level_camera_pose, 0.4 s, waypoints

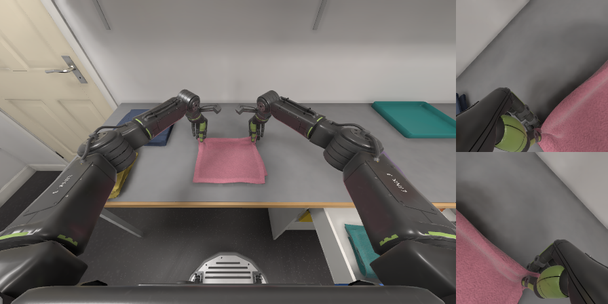R 122 511 532, 3 95 -31, -13 31 94, 0, tips 19 42 125, 23 56 127, 3 47 125, -12 47 122, -28 49 110. L -121 509 533, -3 95 -31, -12 -31 -94, 2, tips 12 -33 125, 21 -49 125, 4 -52 126, -13 -48 122, -28 -49 109. Base. Head 0 49. Camera 1354, 0 75 66, 100 0 0
R531628383503595469487531594000t500500500i500500500m500500500r500500500l500500500 L470627383497595469488469406002t500500500i500500500m500500500r500500500l500500500 B500500500 E500500

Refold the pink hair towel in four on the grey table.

R531630385503595469488531594000t503545471i495468484m502490494 L470629386497595470489470405000t510451472i497525487m501515492r500501500l500499500
